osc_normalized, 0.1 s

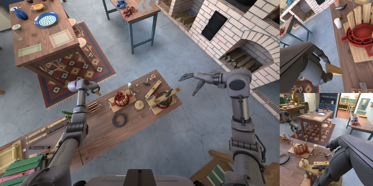R 461 -292 459, -26 42 -87, 86 52 0, 96, tips 15 -12 123, 26 105 124, 5 106 125, -16 106 122, -40 102 103. L 548 410 173, -13 15 -98, -79 58 20, 11, tips 14 -29 124, 22 -65 125, 5 -45 63, -12 -42 56, -28 -39 51. Base. Head 0 69. Camera 216 0 981, 36 0 -93, 0 -100 0

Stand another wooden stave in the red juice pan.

[0.000, 0.000, 0.000, 0.000, 0.000, 0.000, -1.00, 0.000, 0.000, 0.000, 0.000, 0.000, 0.000, 0.000, 0.000, 0.000, 0.000, 0.000, 0.000, 0.000, 0.000, 0.000, -0.001, -0.169, 0.011, -0.005, -0.003, 0.037, 1.00, 0.000, 0.000, 0.000, 0.000, 0.000, 0.000, 0.000, 0.000, 0.000, 0.000, 0.000, 0.000, 0.000, 0.000, 0.000, 0.000, 0.000, 0.000, 0.000, 0.000]
